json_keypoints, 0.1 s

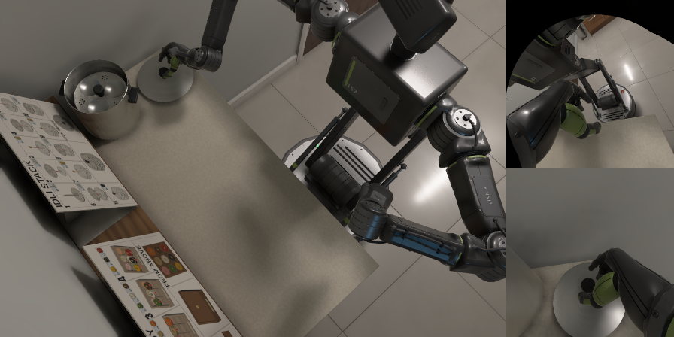R 395 -565 71, 57 -27 -77, -43 -90 1, 33, tips 15 14 124, 15 80 125, 6 43 74, -10 40 66, -22 39 60. L 302 229 248, 2 0 -100, 96 27 2, 29, tips 15 -16 124, 15 -77 126, 6 -43 74, -10 -40 66, -22 -39 59. Base. Camera 761 267 1349, -26 -27 -93, -76 65 2
{"right": {"points": [326.6, -532.0, 163.5, 406.7, -541.1, 70.7, 384.1, -588.9, 71.0], "thumb": [15.0, 13.6, 124.2], "index": [15.3, 79.7, 125.0], "middle": [5.9, 43.4, 74.1], "ring": [-9.8, 40.3, 66.1], "little": [-21.6, 39.3, 59.7]}, "left": {"points": [299.2, 229.0, 367.6, 325.6, 235.3, 248.2, 278.7, 222.0, 247.1], "thumb": [14.9, -16.5, 124.5], "index": [14.8, -77.4, 125.6], "middle": [6.3, -43.2, 73.8], "ring": [-10.1, -40.0, 65.9], "little": [-21.6, -38.9, 59.4]}, "base": [0.0, 0.0, 0.000]}

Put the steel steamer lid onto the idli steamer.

{"right": {"points": [326.0, -532.8, 146.1, 406.2, -541.6, 53.4, 383.5, -589.6, 53.5], "thumb": [15.2, 13.6, 124.2], "index": [15.4, 79.9, 125.0], "middle": [5.9, 43.4, 74.0], "ring": [-10.6, 39.9, 66.1], "little": [-21.4, 39.3, 59.8]}, "left": {"points": [298.7, 228.9, 367.7, 325.0, 235.2, 248.3, 278.2, 221.9, 247.2], "thumb": [14.7, -16.3, 124.5], "index": [14.9, -77.3, 125.6], "middle": [6.3, -43.1, 73.8], "ring": [-10.1, -40.0, 65.7], "little": [-21.2, -39.4, 59.1]}, "base": [0.0, -0.1, 0.000]}
